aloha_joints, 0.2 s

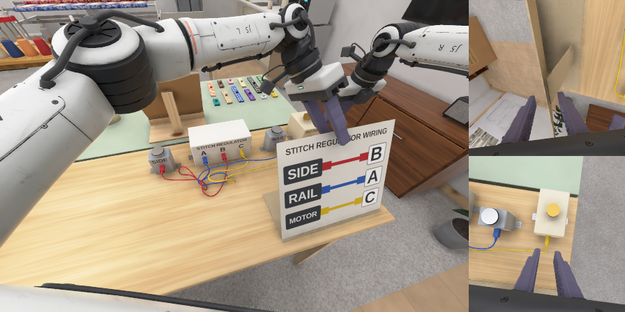R joints 109 29 -122 57 -64 68 0, 657 -265 995, 21 8 -97, 36 -93 0, 28. L joints 102 -8 -100 46 -37 71 166, 481 -203 1075, -25 -60 -76, 80 32 -51, 44. Torso joints 381. Base. Head 6 48. Camera 148 8 1348, 66 7 -74, 11 -99 0
[1.785, -0.141, -1.747, 0.798, -0.646, 1.244, 2.895, 0.34, 1.899, 0.505, -2.132, 0.992, -1.112, 1.186, 0.003, 0.22, 0.381, 0.000, 0.000, 0.000, 0.106, 0.839]

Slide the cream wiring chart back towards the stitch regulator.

[1.785, -0.141, -1.747, 0.798, -0.647, 1.243, 2.895, 0.03, 1.898, 0.505, -2.131, 0.992, -1.112, 1.186, 0.003, 0.22, 0.381, 0.000, 0.000, 0.000, 0.106, 0.839]
